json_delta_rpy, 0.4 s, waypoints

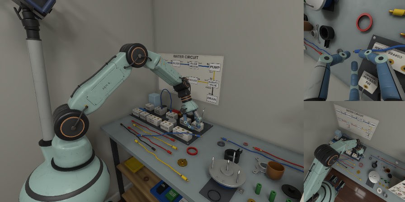R 550 -203 104, -5 -48 -88, 25 84 -48, 24, tips 0 -20 147, 18 10 147, -17 10 147. Base. Camera -147 -632 590, 61 70 -38, 74 -67 -5

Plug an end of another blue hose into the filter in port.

{"arm": {"position": {"x": -3.8, "y": -8.2, "z": -13.2}, "rotation": {"roll": -25.4, "pitch": -6.0, "yaw": 14.1}, "thumb": {"thumb_x": 0.0, "thumb_y": 0.1, "thumb_z": 0.0}, "index": {"index_x": 0.7, "index_y": 0.8, "index_z": 0.0}, "middle": {"middle_x": -0.3, "middle_y": 0.1, "middle_z": -0.1}}, "base": {"forward": -0.1, "left": -0.2, "turn_left": 0.0}}
